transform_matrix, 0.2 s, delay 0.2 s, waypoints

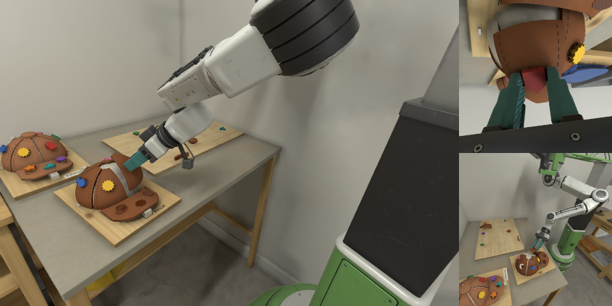R 443 363 970, 50 56 -66, -75 66 -1, 28. Base. Camera -128 496 1304, 69 -56 -47, -59 -80 8
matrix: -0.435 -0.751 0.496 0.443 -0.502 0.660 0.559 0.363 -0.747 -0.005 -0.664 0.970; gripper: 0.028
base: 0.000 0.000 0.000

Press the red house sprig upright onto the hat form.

matrix: -0.423 -0.751 0.507 0.446 -0.497 0.660 0.563 0.368 -0.757 -0.014 -0.653 0.942; gripper: 0.000
